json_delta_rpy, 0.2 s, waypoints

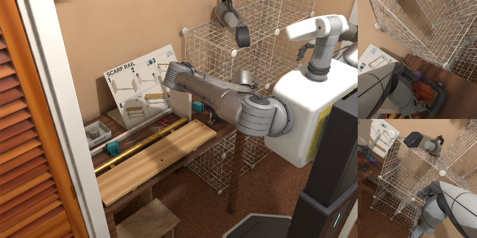R 355 -512 240, 0 0 -100, 100 0 0, 104, tips 9 -10 133, 25 112 135, 7 113 135, -11 113 131. L 534 -96 75, 5 21 -98, -97 25 0, 40, tips 14 -22 134, 25 -79 135, 7 -78 135, -12 -73 131. Base. Camera -406 933 1107, 61 -49 -63, -63 -77 -1

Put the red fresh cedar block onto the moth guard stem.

{"right": {"position": {"x": 0.0, "y": 0.1, "z": 0.1}}, "left": {"position": {"x": -0.3, "y": -0.3, "z": -17.0}, "rotation": {"roll": -0.1, "pitch": 0.0, "yaw": 0.0}, "grip": 0.24, "thumb": {"thumb_x": 0.0, "thumb_y": -15.0, "thumb_z": -3.0}, "index": {"index_x": -1.4, "index_y": 10.0, "index_z": -1.9}, "middle": {"middle_x": 0.0, "middle_y": 4.9, "middle_z": -0.9}, "ring": {"ring_x": 0.0, "ring_y": 0.6, "ring_z": 0.2}}, "base": {"forward": -0.1, "left": -0.1, "turn_left": 0.0}}
